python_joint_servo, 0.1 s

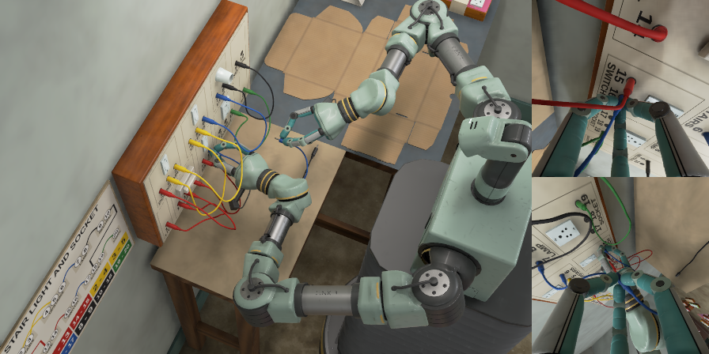R joints 79 54 -89 142 39 -63 -34, 484 -85 237, 70 57 -43, -71 55 -44, 7, tips 0 -12 147, 10 4 143, -10 4 144. L joints 71 23 -94 109 15 -88 -9, 637 4 202, 96 -22 -17, 28 76 59, 4, tips 0 8 145, 10 -7 146, -8 -5 146. Torso joints 366. Base. Camera 156 766 1660, 20 -45 -87, -91 -41 0
right.servo_j([1.374, 0.944, -1.548, 2.471, 0.686, -1.092, -0.585])
right.gripper.move(0.007)
right.move_thumb(0.000, -0.012, 0.147)
right.move_index(0.010, 0.004, 0.143)
right.move_middle(-0.010, 0.004, 0.144)
left.servo_j([1.244, 0.400, -1.635, 1.906, 0.262, -1.541, -0.156])
left.gripper.move(0.004)
left.move_thumb(0.000, 0.008, 0.145)
left.move_index(0.010, -0.007, 0.146)
left.move_middle(-0.008, -0.005, 0.146)
torso.move(0.366)
base.move(0.000, 0.000, 0.000)

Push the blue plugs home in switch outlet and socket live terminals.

right.servo_j([1.375, 0.944, -1.548, 2.468, 0.687, -1.088, -0.587])
right.gripper.move(0.000)
right.move_thumb(0.000, -0.013, 0.147)
right.move_index(0.000, 0.002, 0.139)
right.move_middle(-0.001, 0.003, 0.140)
left.servo_j([1.243, 0.398, -1.635, 1.895, 0.258, -1.536, -0.157])
left.gripper.move(0.000)
left.move_thumb(0.000, 0.004, 0.143)
left.move_index(0.003, -0.003, 0.142)
left.move_middle(-0.001, -0.002, 0.142)
